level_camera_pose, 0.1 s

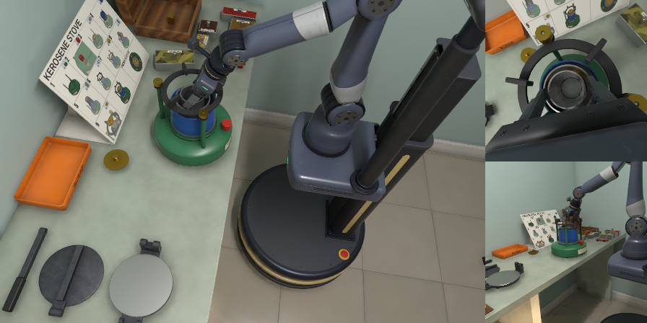R -67 828 758, -47 88 11, 23 0 97, 82. Base. Camera 1035, 8 84 54, 100 -9 0
R483707439453588511523500597082 B500500500

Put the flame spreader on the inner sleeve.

R483706439
